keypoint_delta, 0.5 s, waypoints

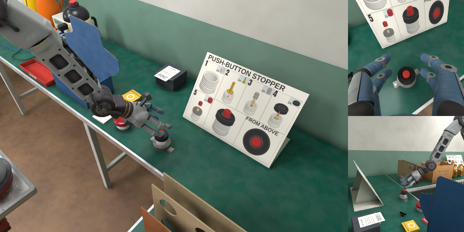R -46 683 683, 71 65 28, 37 0 -93, 61, tips 18 -39 149, 18 38 149, -18 39 149, -18 -40 149. Base. Camera 811, 0 69 72, 100 0 0

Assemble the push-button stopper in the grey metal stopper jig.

R482432493489500528511500473t500485498i500516498m500515498r500485498 B500500500
